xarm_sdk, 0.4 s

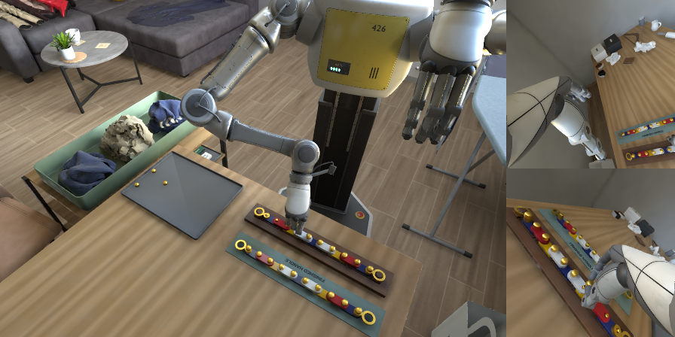R 494 -35 61, 0 0 -100, 99 15 0, 3, tips 18 37 122, 19 65 124, 7 47 72, -11 45 64. L 581 129 582, 0 0 -100, -100 0 0, 104, tips 9 10 133, 25 -112 135, 6 -113 135, -11 -113 131. Base. Camera 1056 45 863, -66 -27 -71, -37 93 -1
right.set_servo_cartesian([493.8, -35.3, 61.2, -180.0, 0.1, 98.3])
right.set_gripper_position(23)
right.move_thumb(17.5, 37.5, 122.3)
right.move_index(19.0, 65.4, 123.8)
right.move_middle(7.2, 47.5, 71.7)
right.move_ring(-10.7, 45.3, 63.5)
left.set_servo_cartesian([580.7, 129.3, 581.8, 179.9, 0.0, -90.0])
left.set_gripper_position(850)
left.move_thumb(8.8, 10.0, 133.1)
left.move_index(24.9, -112.4, 134.9)
left.move_middle(6.5, -112.6, 135.3)
left.move_ring(-11.3, -113.2, 131.3)
base.move(0.0, 0.0, 0.0)

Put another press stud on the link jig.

right.set_servo_cartesian([495.5, -36.6, 55.7, -180.1, -0.1, 98.3])
right.set_gripper_position(0)
right.move_thumb(17.6, 41.0, 121.1)
right.move_index(19.5, 62.1, 122.5)
right.move_middle(7.2, 47.5, 72.1)
right.move_ring(-10.7, 44.7, 64.6)
left.set_servo_cartesian([580.5, 129.3, 581.9, 179.9, 0.0, -90.0])
